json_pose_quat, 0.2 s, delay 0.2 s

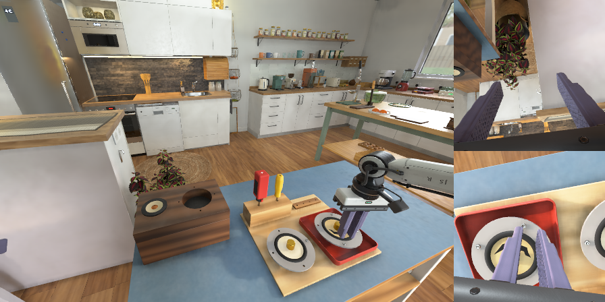R 294 -576 104, 0 0 -100, 50 87 0, 20. L 536 245 307, 74 -20 -64, 26 97 0, 80. Base. Camera 149 -46 597, 77 -45 -45, -50 -87 0
{"right": {"position": [0.294, -0.576, 0.104], "rotation": [0.000, 0.259, 0.966, 0.001], "gripper": 0.020}, "left": {"position": [0.536, 0.245, 0.307], "rotation": [0.418, 0.118, 0.899, -0.056], "gripper": 0.080}, "base": [0.000, 0.000, 0.000]}

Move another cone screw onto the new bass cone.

{"right": {"position": [0.289, -0.584, 0.105], "rotation": [-0.001, 0.259, 0.966, -0.001]}}
